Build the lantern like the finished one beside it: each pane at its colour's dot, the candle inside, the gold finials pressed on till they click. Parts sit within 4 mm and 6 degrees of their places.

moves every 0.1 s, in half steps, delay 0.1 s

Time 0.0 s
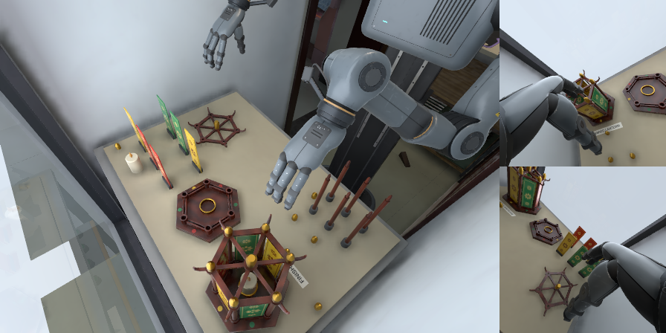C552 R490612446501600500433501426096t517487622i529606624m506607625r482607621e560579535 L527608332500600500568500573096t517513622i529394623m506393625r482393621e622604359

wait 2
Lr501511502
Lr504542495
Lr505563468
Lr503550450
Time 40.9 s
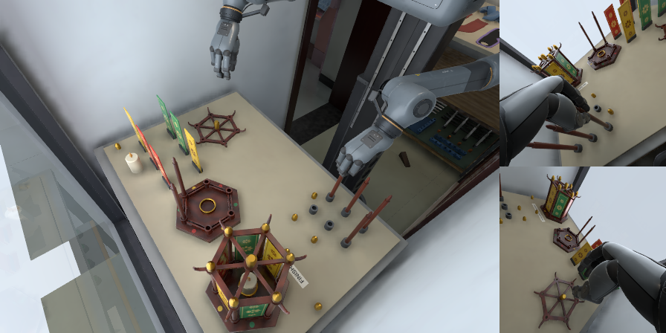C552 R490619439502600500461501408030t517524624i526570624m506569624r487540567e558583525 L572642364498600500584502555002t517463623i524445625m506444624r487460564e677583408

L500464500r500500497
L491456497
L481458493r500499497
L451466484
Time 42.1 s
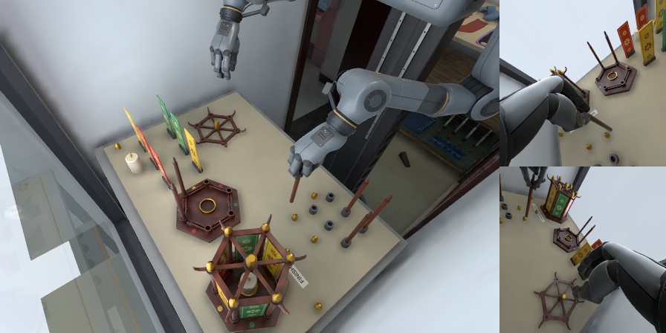C552 R490619439502600500461501408030t517524624i526570624m506569624r487540567e558583525 L535629352498600500584502554001t517463623i524446625m506444624r486458557e643597384

L398498468e413486439
L400498467e414476441
L400496467499500504500e413470451
L400494469e413462451
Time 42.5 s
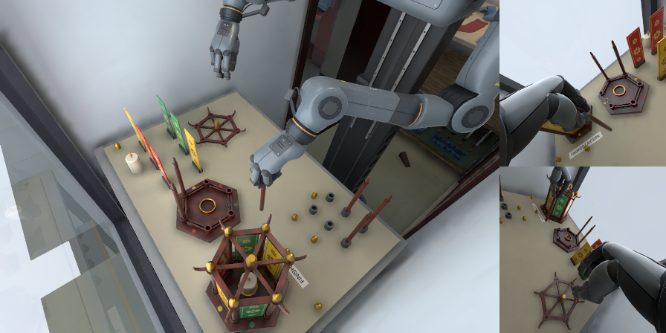C552 R490619439502600500461501408030t517524624i526570624m506569624r487540567e558583525 L512628344498600500584501554001t517463623i524446625m506444624r486458557e622593370

L400494469e412454457
L402498467e411446462
L406504470e414440467
L429510477e435448476
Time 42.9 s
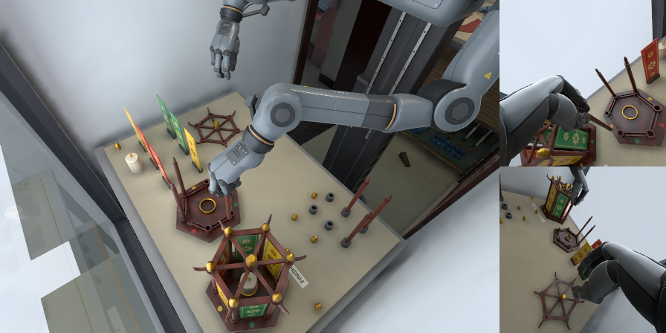C552 R490619439502600500461501408030t517524624i526570624m506569624r487540567e558583525 L493627338497600500584503554001t517463623i524446625m506444624r486458557e602583360

L457514485e459462486
L483512493e484480490
L498506498e498492490
L502504500e503498495
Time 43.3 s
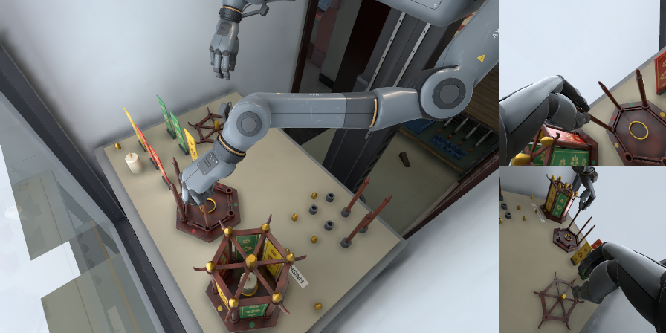C552 R490619439502600500461501408030t517524624i526570624m506569624r487540567e558583525 L479629333497600500584503554001t517463623i524446625m506444624r486458557e591574356

L500504500500502502500
hold
hold
hold
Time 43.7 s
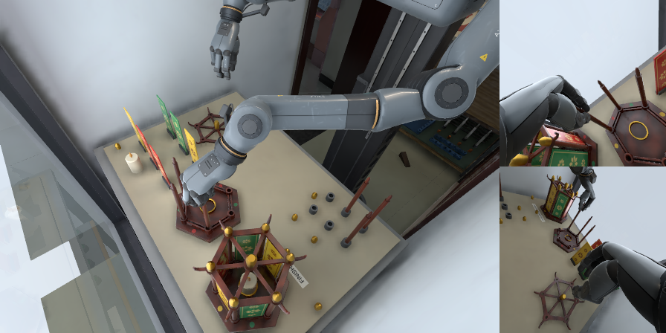C552 R490619439502600500461501408030t517524624i526570624m506569624r487540567e558583525 L479630333496600500584504554001t517463623i524446625m506444624r486458557e592574356

hold
hold
L500506500498500500500
L498510500496500501500
L498510502
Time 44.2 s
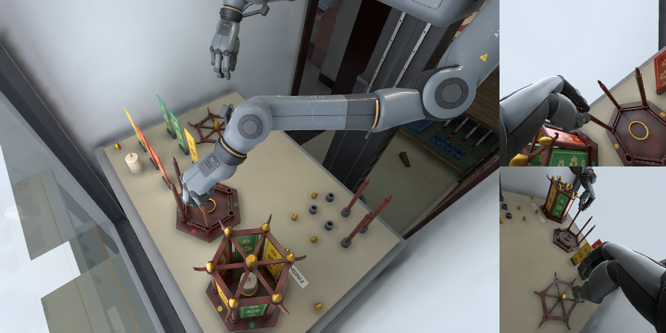C552 R490619439502600500461501408030t517524624i526570624m506569624r487540567e558583525 L479631333496600499584504554001t517463623i524446625m506444624r486458557e592574356

L500510502
L502510502
L500510500
L500510500
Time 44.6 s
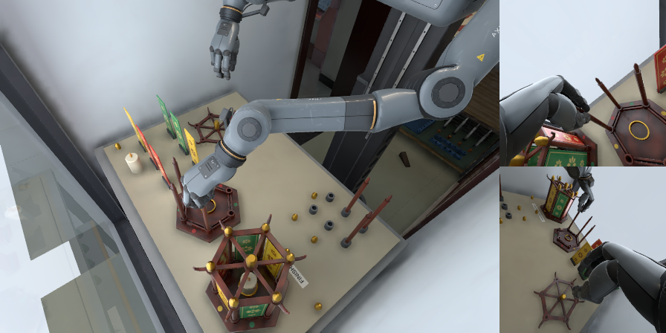C552 R490619439502600500461501408030t517524624i526570624m506569624r487540567e558583525 L479633333496600498584505554001t517463623i524446625m506444624r486458557e591575357

L500510500
L500510500
L500510500
L500510500
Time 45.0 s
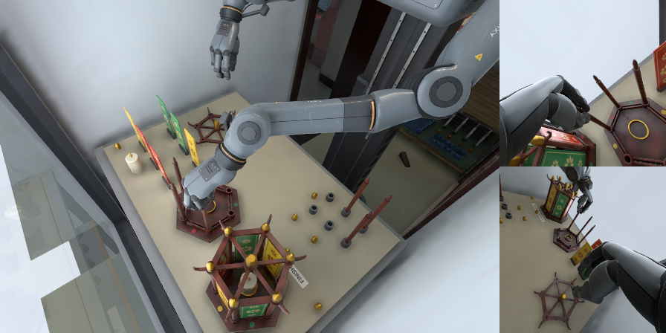C552 R490619439502600500461501408030t517524624i526570624m506569624r487540567e558583525 L479636333496600498584505554001t517463623i524446625m506444624r486458557e591575357

L500510500
L500510500
L500506500
hold
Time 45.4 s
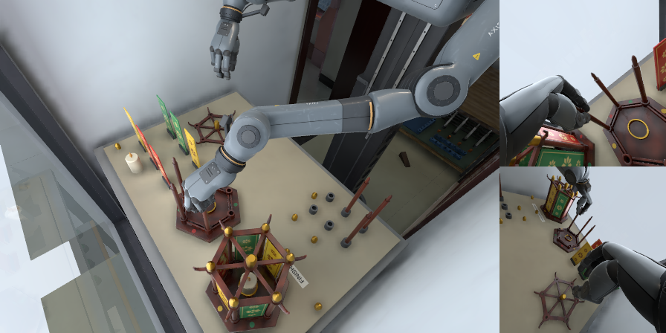C552 R490619439502600500461501408030t517524624i526570624m506569624r487540567e558583525 L479638333496600498584505554001t517463623i524446625m506444624r486458557e590575358

hold
Lt502490497i500505498m500506497
Lt501497499i500502499m500502499
Lt500501500i500499500m500499500
Lt500501500i500499500m500499500
